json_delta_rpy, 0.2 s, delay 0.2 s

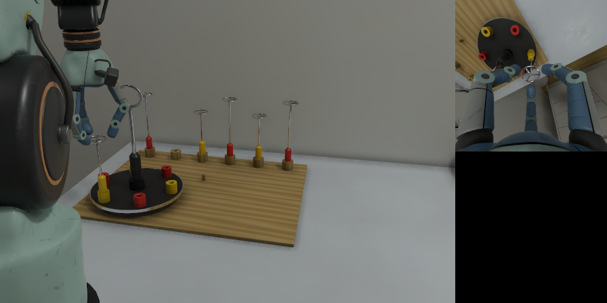R 370 149 171, 1 1 -100, -44 90 0, 41, tips 0 -28 147, 25 14 147, -25 14 147. Base. Camera -269 -257 423, 90 22 -38, 24 -97 -1

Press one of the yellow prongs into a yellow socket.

{"arm": {"grip": 0.01, "thumb": {"thumb_x": 0.0, "thumb_y": 5.5, "thumb_z": -2.1}, "index": {"index_x": -5.7, "index_y": -3.0, "index_z": -3.4}, "middle": {"middle_x": 5.7, "middle_y": -3.5, "middle_z": -3.4}}}
